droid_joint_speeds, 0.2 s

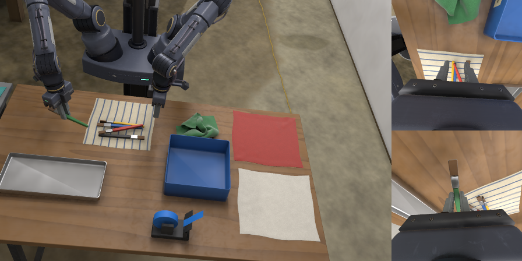R joints 14 35 18 92 -24 52 -51, 520 -205 89, 8 19 -98, -91 42 0, 13. L joints 4 33 22 97 -32 61 -57, 474 135 115, 0 -7 -100, 100 -1 0, 36. Torso joints 428. Base. Camera 1624 181 1248, -68 7 -73, -3 99 12

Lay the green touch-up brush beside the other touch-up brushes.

[0.02, 0.00, 0.04, -0.01, -0.02, 0.02, 0.02, 0.92, 0.00, -0.01, 0.01, -0.01, 0.00, 0.01, 0.00, 0.67, -0.035, 0.000, 0.000, 0.00]
